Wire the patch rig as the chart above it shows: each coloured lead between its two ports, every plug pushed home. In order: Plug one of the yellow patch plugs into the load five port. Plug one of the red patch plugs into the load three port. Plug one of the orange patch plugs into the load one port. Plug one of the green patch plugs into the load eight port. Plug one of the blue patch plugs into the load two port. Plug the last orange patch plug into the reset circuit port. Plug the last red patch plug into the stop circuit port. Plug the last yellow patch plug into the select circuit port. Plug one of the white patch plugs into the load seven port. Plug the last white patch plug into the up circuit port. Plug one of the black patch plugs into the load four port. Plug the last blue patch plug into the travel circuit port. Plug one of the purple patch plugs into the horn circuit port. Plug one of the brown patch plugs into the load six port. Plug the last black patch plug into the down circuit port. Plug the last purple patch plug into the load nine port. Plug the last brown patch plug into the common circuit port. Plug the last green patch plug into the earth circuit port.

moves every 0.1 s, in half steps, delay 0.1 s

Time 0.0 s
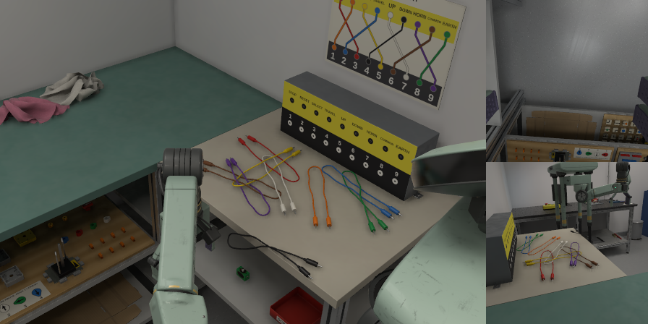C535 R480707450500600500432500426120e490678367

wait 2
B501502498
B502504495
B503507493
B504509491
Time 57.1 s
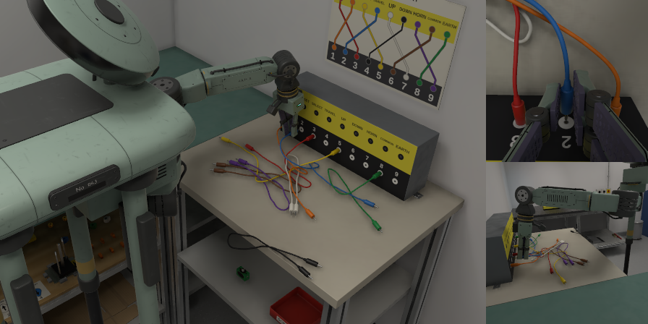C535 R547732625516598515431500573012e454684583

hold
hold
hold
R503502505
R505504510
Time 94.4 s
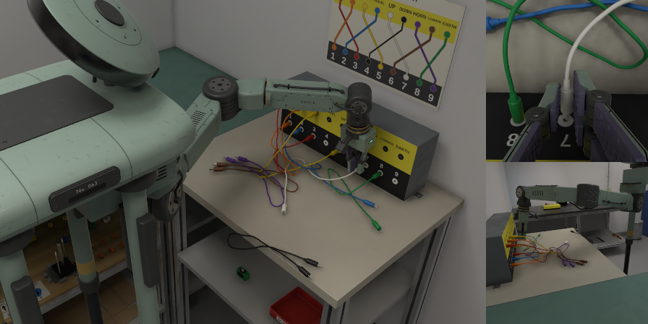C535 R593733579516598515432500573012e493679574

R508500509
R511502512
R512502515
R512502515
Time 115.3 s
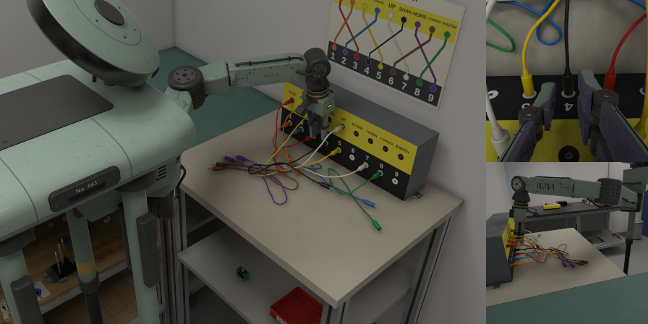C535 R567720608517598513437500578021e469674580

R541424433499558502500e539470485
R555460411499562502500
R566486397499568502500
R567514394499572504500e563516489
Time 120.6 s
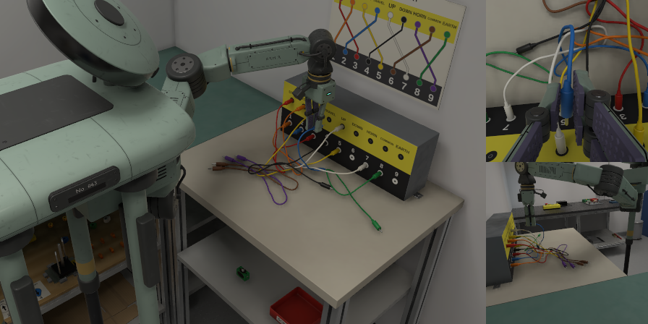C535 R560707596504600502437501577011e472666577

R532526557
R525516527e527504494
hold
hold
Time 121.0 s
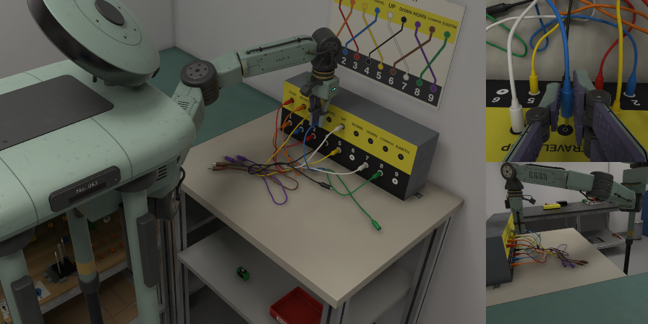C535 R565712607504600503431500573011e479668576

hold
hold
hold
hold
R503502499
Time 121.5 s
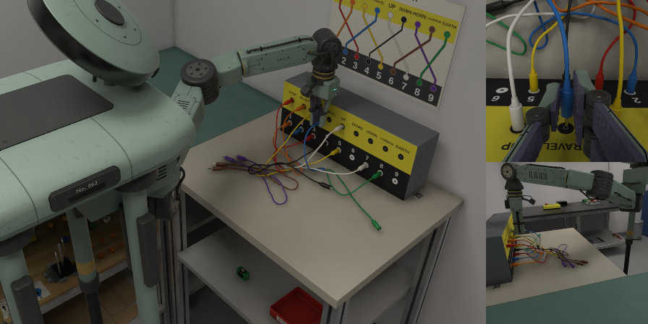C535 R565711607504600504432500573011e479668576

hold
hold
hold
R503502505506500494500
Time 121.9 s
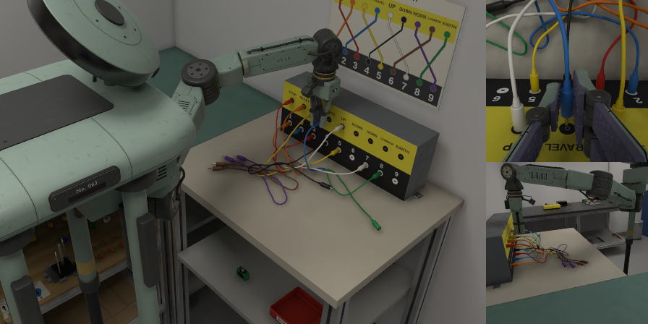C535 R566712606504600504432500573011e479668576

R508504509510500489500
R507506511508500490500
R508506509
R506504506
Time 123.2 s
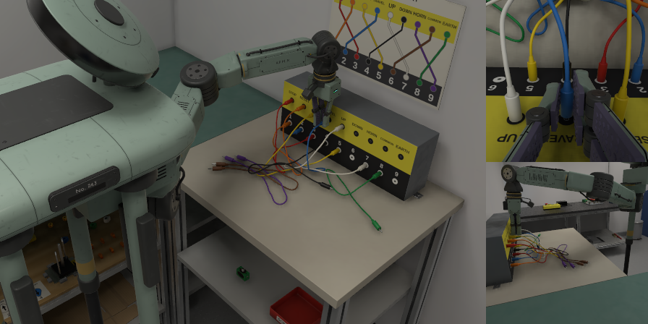C535 R568713609509599507432501573011e478669577

R516500516
R513500513
hold
R506500506
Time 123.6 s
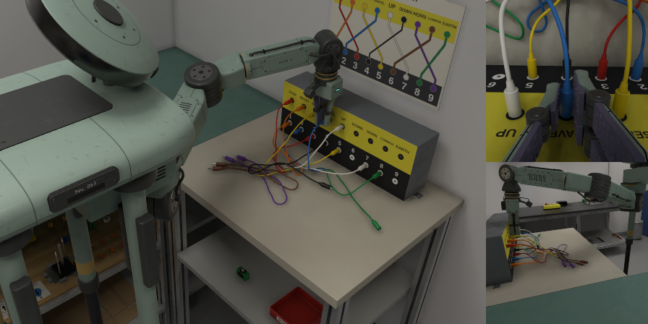C535 R569713610508599507432501573011e481670576

R501500503
R499500502
hold
R501500503
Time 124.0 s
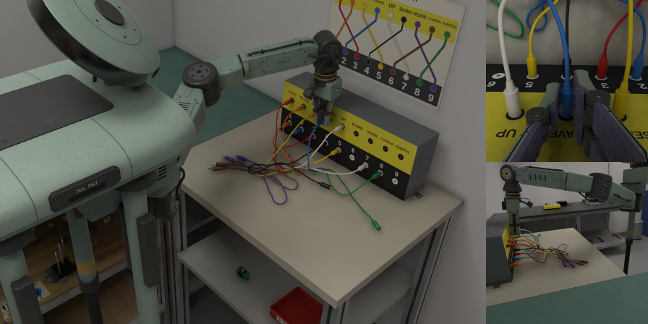C535 R569713610509599508432501573011e479670577

hold
hold
R500500500
R498500499
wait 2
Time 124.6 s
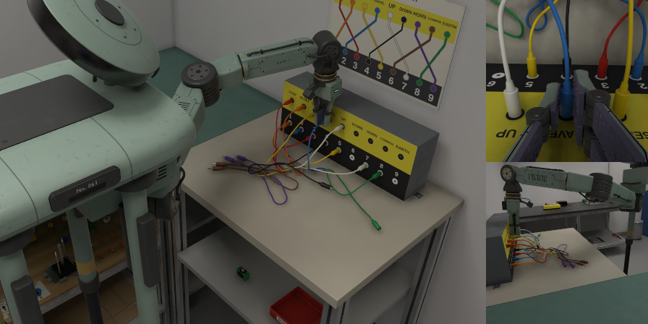C535 R569713610510599508432501573011e479670577

R498500499500500500514
R498500499500500500510
hold
hold
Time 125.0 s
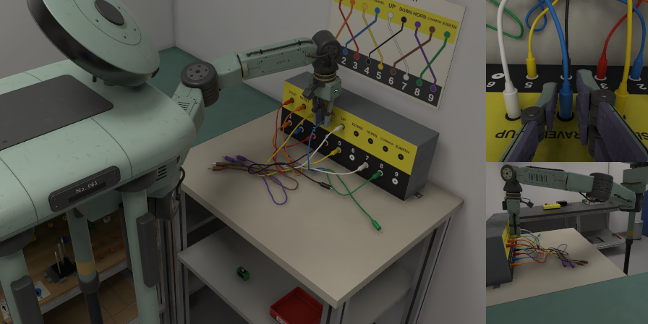C535 R569713610510599508432501573021e479670577

R491486495
R477462488
R446458484500482500500e448466500
R407480488502454501500e406466503
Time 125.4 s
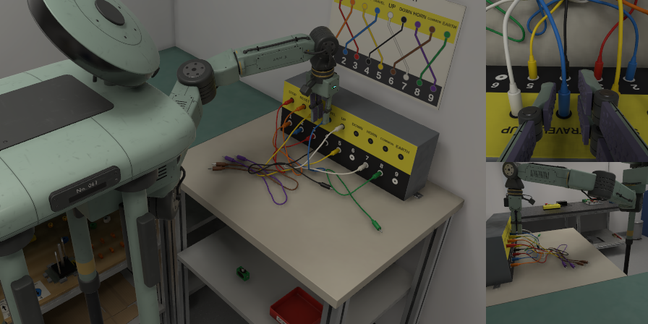C535 R565708608510599509431501572021e476668577

R383510491500430500500e386478502
R378528493500414500500e387484496
R385538491500406500500e399508498
R391538491500404500500e415514497
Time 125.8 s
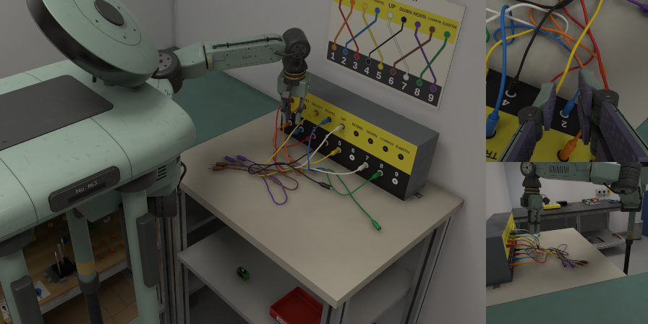C535 R539711606504599515402501519021e450663577

R394540495500402500500
R392540494499402502500
R389542493499404502500e425492477
R385546491499408502500e423492472
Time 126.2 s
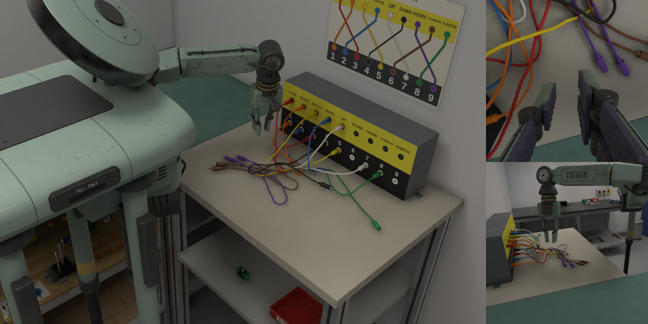C535 R517720605494599514412501452021e433664574

R395546493499422502500
R422540495499446502500
R453530497499468502500
R480514498499486502500
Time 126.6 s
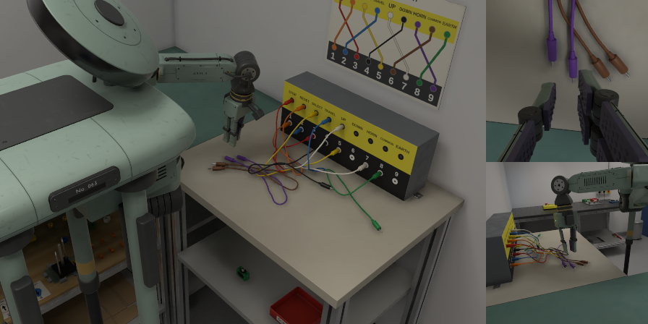C535 R500728604488599510440501420021e421665570

hold
R500500500
hold
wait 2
R499500502
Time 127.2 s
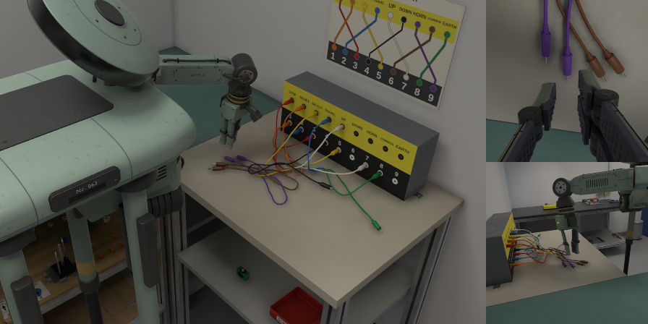C535 R499729604487599510442500419021e421665570

hold
hold
hold
R506524496494500492496
R511548491489500484500
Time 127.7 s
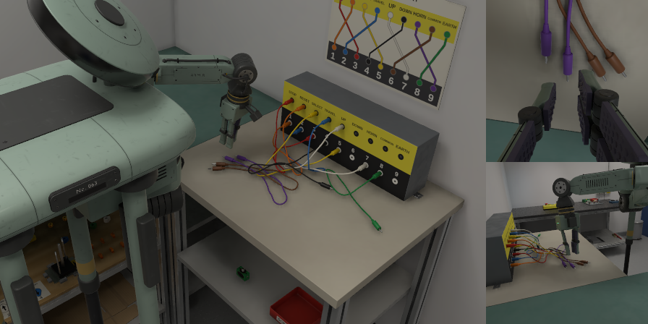C535 R499729604487599510442500419021e421665570

R509560490489500484500e479546506
R506554494493500489500e486534504
R503542497e494526504
R500530500499500497500e499518504
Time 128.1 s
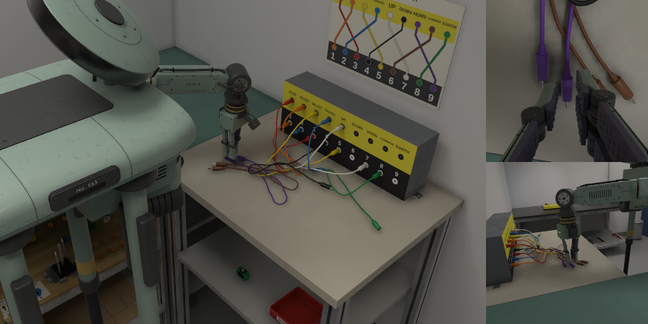C535 R501739603496600503442500419017e418673571

R500516500e497508501
R500508500e500502500
hold
R500502500
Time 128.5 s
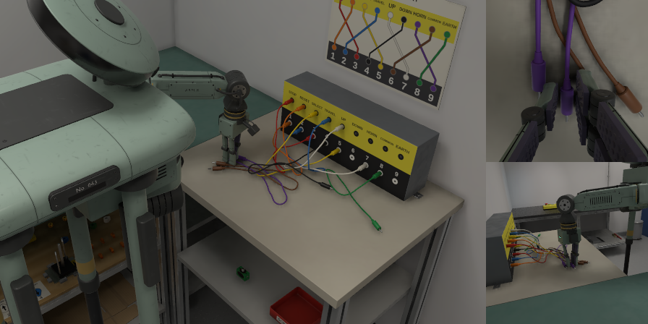C535 R501744603498600502442500419017e417675571

hold
R500500500500500500483
hold
hold
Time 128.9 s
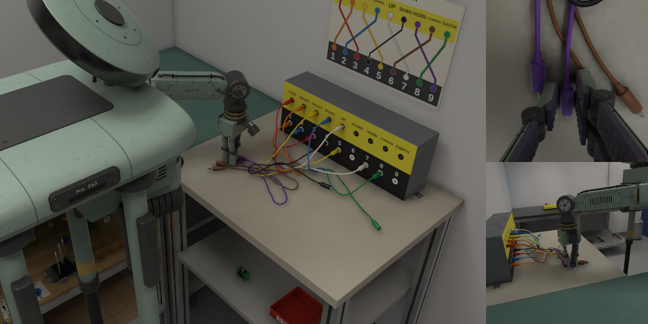C535 R501744603498600502442500419016e417675571

hold
hold
hold
hold
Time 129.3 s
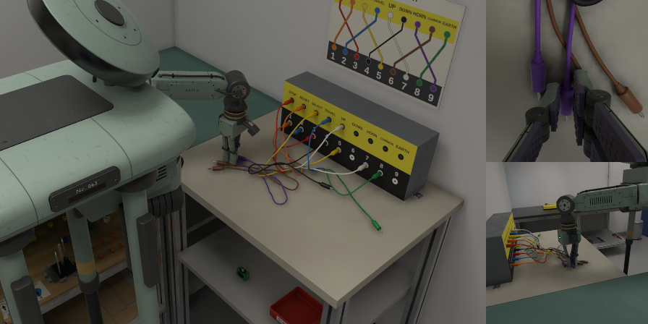C535 R501744603498600502442500419012e417675571

hold
R497472497500504500500
R494448487500508500500
R482446454500518500500
R478460421500528500500e462472468
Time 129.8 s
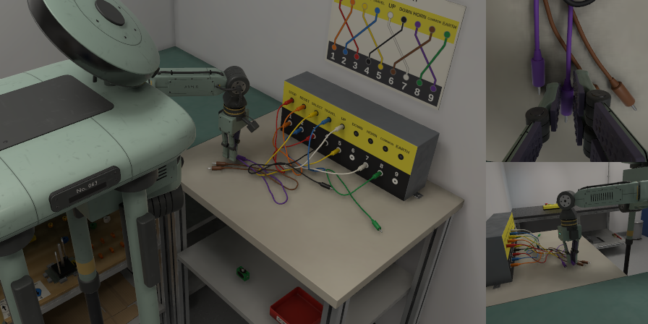C535 R500737601498600503438501421011e414672569

R495460406499536502500
R524452407499542502500
R552442420497548501500
R568436436497550501500
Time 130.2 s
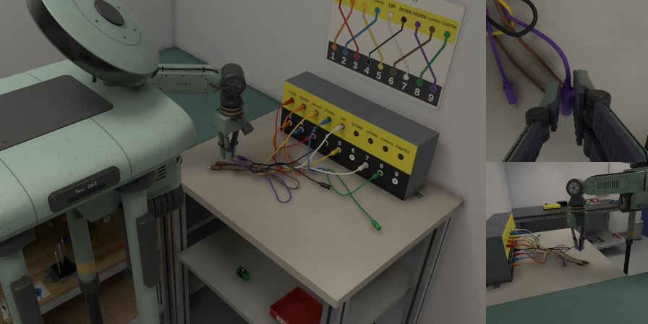C535 R501728582498600504419501441011e414667567

R578430442497554501500e572470526
R581430445500556500500e578468524
R588436451500558500500e589476525
R596450464500558500500e597484526
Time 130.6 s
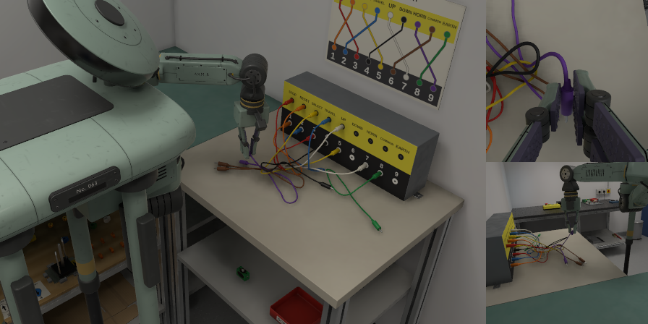C535 R517713570499600504403500476012e430661572

R607466481500558500500
R616480494501558498500
R616492505501556498500
R618498512501556498500
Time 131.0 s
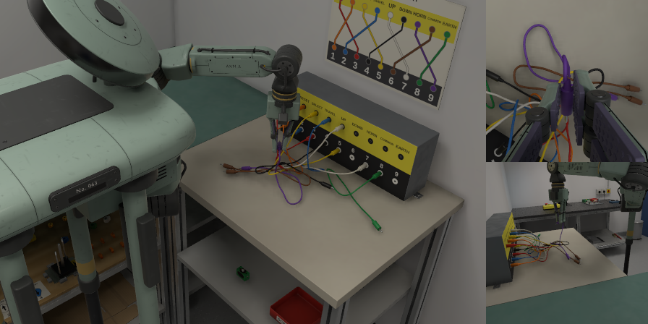C535 R539706566500600504402500518012e454661577

R617502516501552498500e609514502
R619504516503550497500e608512493
R619504516503546497500e608514485
R618506518503542497500e608516479
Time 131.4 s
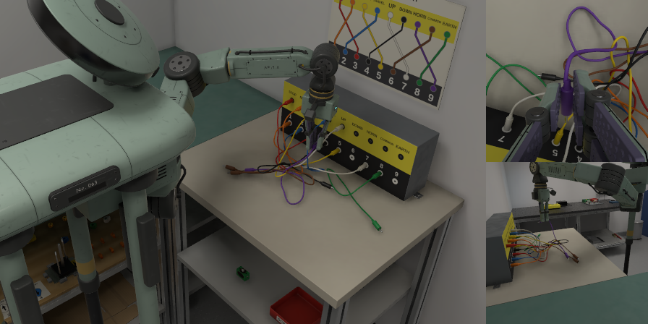C535 R561706568502600504413500549012e472664576

R613508527501536496500e604518473
R604514536501530496500e597518469
R580518539503518499500
R553518537
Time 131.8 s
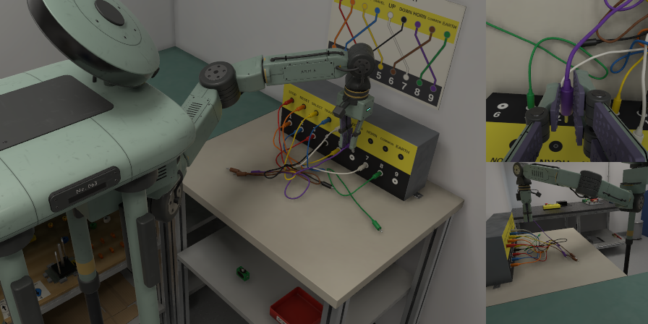C535 R584708573503600502430501571012e494667570

R525512525
hold
hold
hold
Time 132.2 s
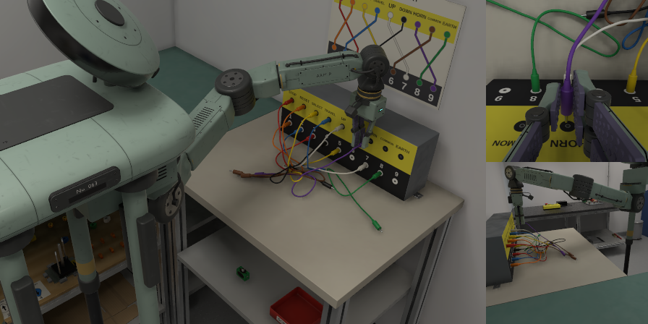C535 R591710577504600504432500573012e501669567

hold
hold
hold
hold
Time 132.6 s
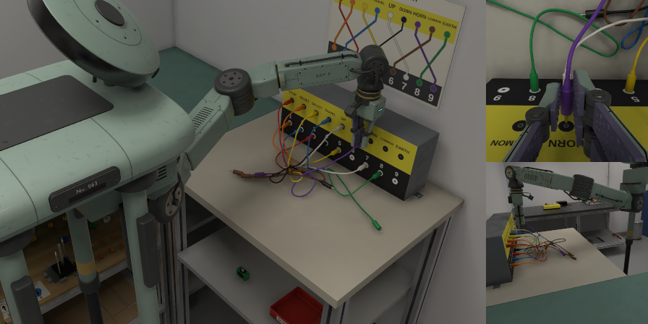C535 R591710578504600504432500573012e501669567

hold
hold
hold
hold
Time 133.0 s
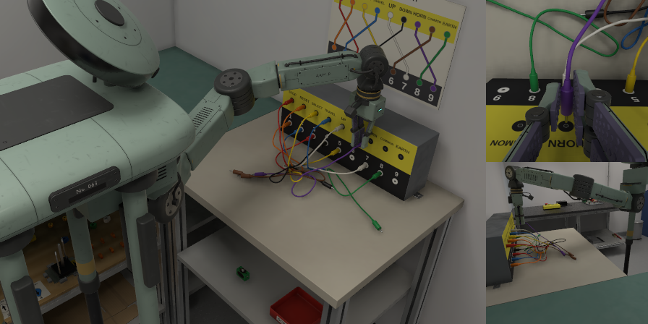C535 R591710578504600504432500573012e501669567

R500500500501500498500
R505504504507500492500
R508508507513500485500
R508510507510500489500
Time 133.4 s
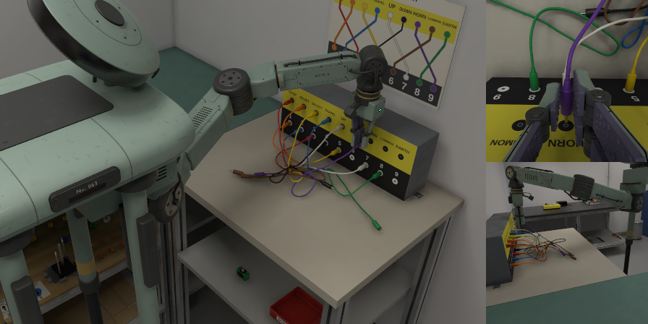C535 R592711578506600506432500573012e500669568

R508508507
R508504507
R506500506501500498500
R506498506501500498500
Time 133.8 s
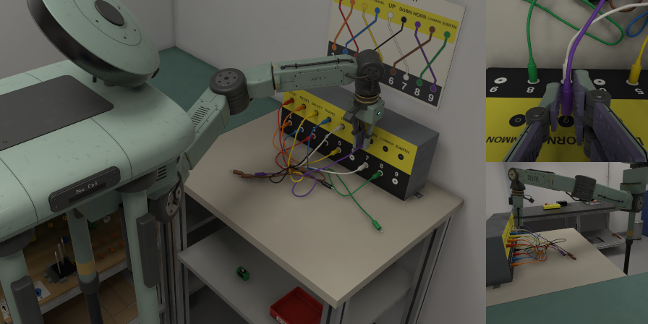C535 R593712580511599510432500573012e498670569

R506498506
hold
hold
hold
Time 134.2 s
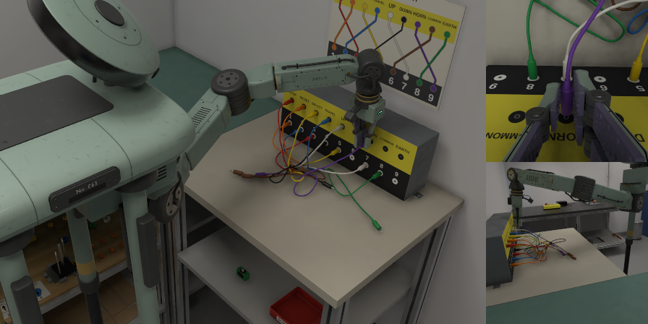C535 R594712580511599510432501573012e499671569

R506500506
R511500510
R515500513
R516500516
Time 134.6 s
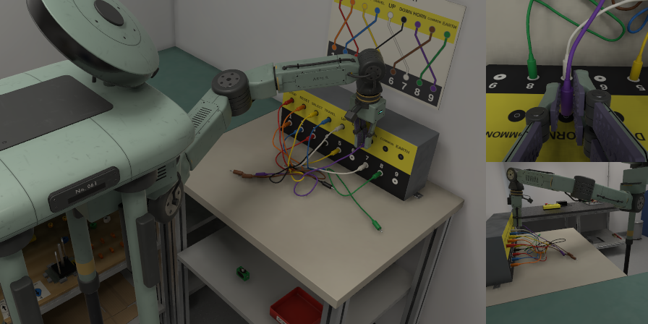C535 R595712581511599509432500573012e500671568

R515502513
R510502509
R504502506
R500502500e485490506
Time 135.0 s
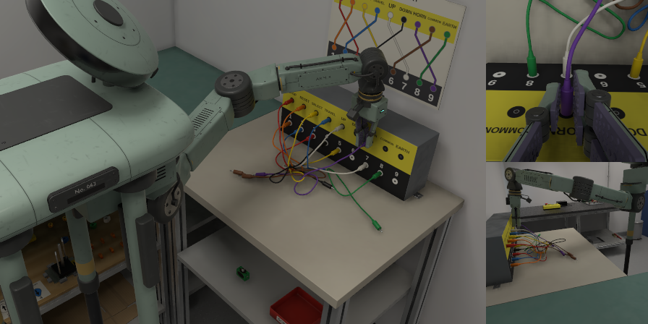C535 R595712581510599509432500573012e502671567

hold
hold
hold
hold
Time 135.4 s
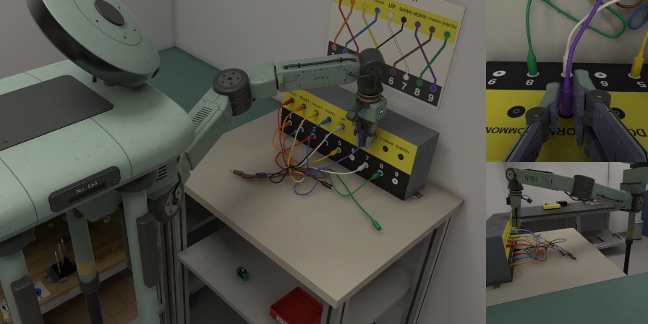C535 R595712581511599510431501573011e500670568

hold
hold
R500502500500500500514
R500502500500500500509
hold
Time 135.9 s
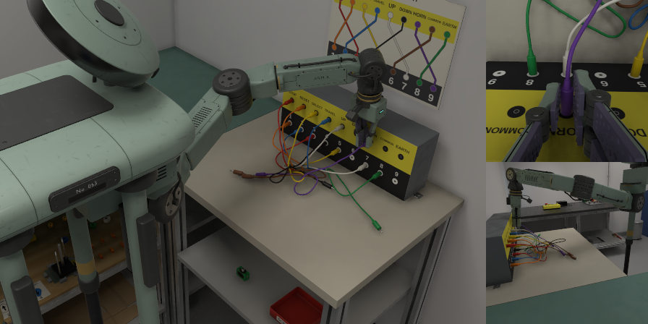C535 R595712581511599510431501573012e500670568

R500500500
hold
hold
R491488497
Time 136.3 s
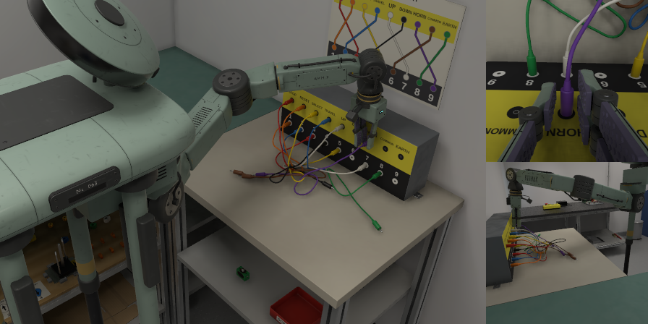C535 R595712581511599510431501573021e500670568

R472466491
R437462492500484500500
R401480499500460500500
R379508509500438500500e390480533
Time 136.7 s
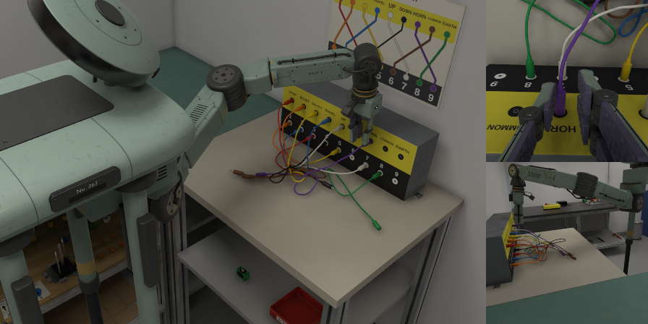C535 R586707580511599511426500567021e489666572

R370524512500422500500e386482527
R372532510499412502500e395486518
R375534509497404501500e402486510
R377536510497402501500e406486503
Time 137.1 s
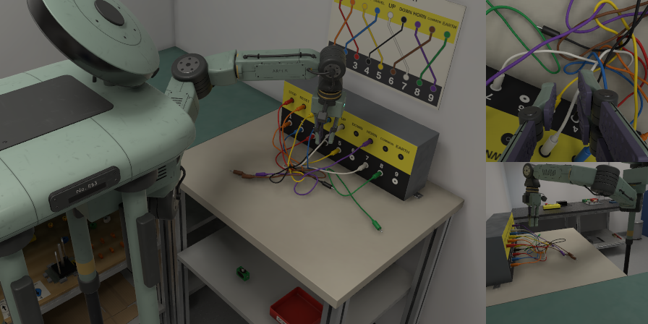C535 R560712582504599516401501517021e466663577

R377534508497400501500e408488497
R375534509499400502500e410486491
R375536509499402502500e408488486
R375536509497408501500e405492481
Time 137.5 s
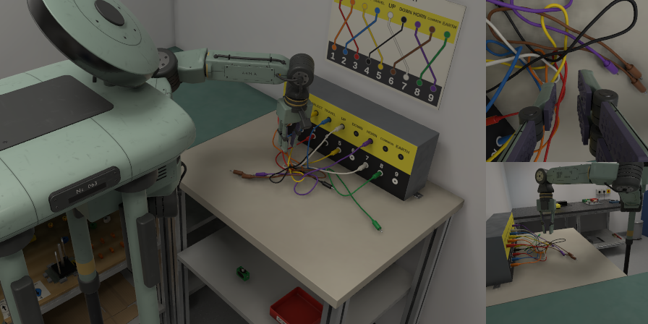C535 R535719584493599515414502449021e446660575

R373538509497414501500e403496476
R388536507499430502500e413498476
R417534504499452502500e437504481
R448526504497472501500e462506487
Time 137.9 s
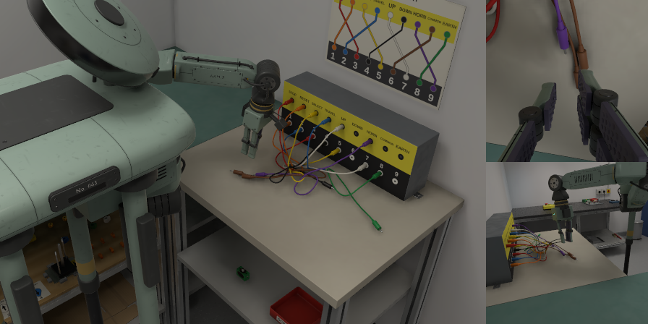C535 R513725586487599509451501413021e431660572

R476514503
R496502501499496502500
hold
hold
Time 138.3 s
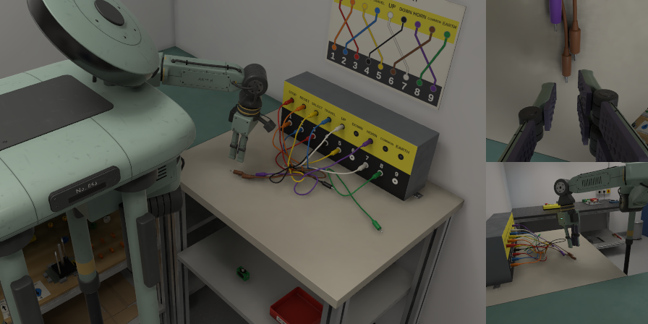C535 R506729586486599506462500407021e425660570

R492520504499500502496
R485540508
R480558508
R483562507
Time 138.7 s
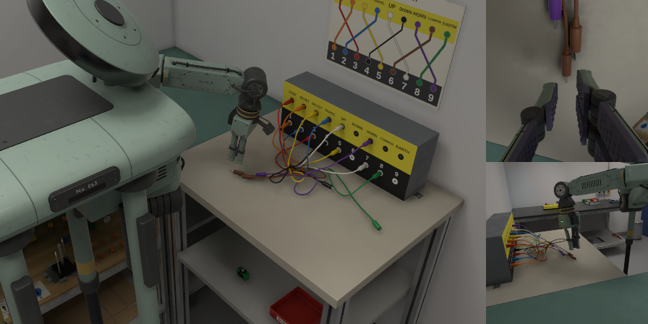C535 R504733587484599506463500407017e425662571

R489552503
R496536501e501512504
R500520500
hold
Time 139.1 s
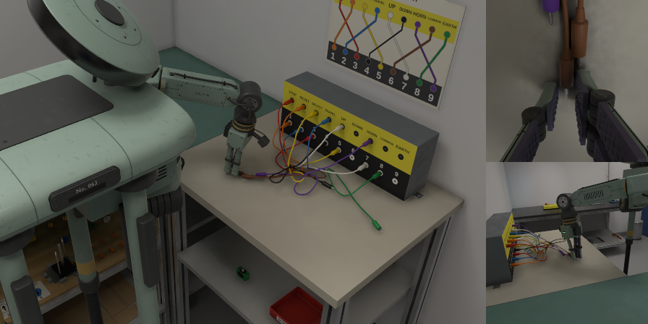C535 R502744588484599506463500407017e424667572

hold
R500502500500500500483
hold
hold
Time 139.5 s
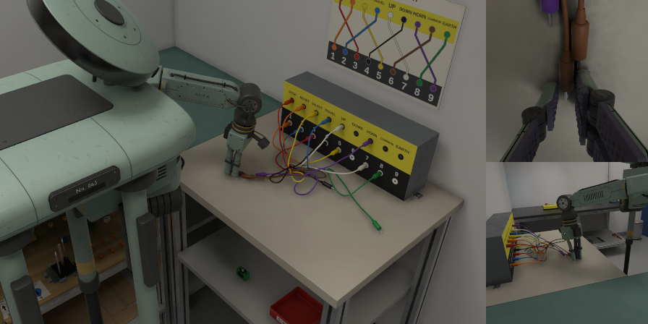C535 R502744588484599506463500407016e423667572

hold
hold
hold
R501500504
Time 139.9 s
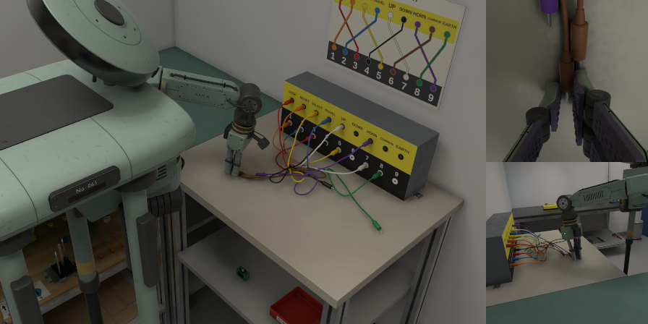C535 R502744588484599506462499407011e423667572

R503500516502508501500
R507498530500518500500
R507498536500522500500
R506500532500520500500
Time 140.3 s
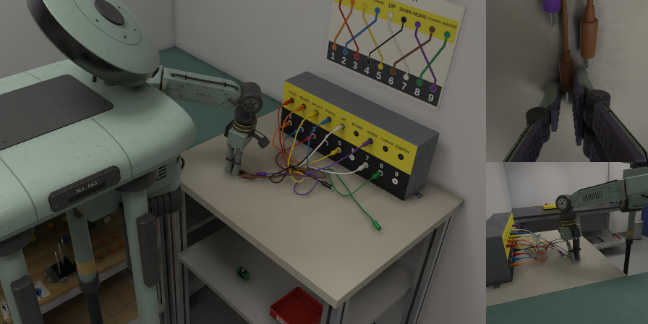C535 R503744592485599507455499411011e424669573

R504502518
R502502507502504501515
R500500500502500501510
R498502499500500500500
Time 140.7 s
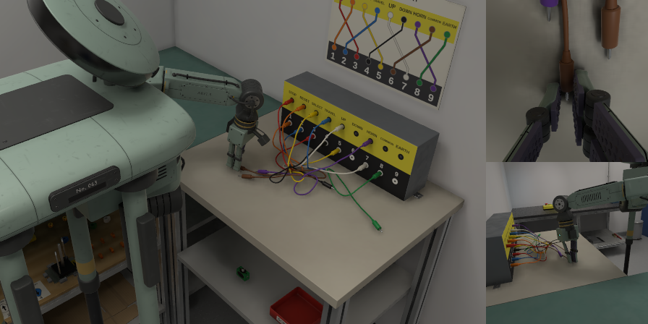C535 R504744596485599508449500414012e425669573

hold
hold
R500502500
hold
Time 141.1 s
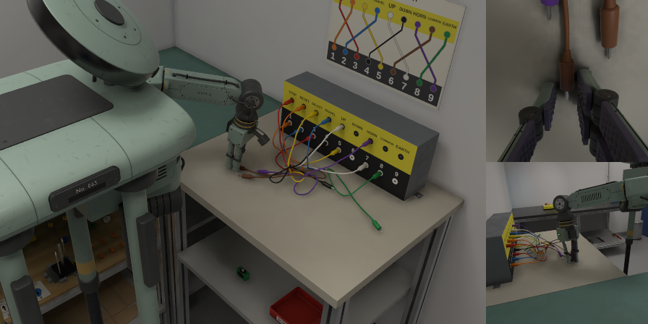C535 R504744595485599508449500414021e425669573

hold
hold
R511502491
R524500485500498500500
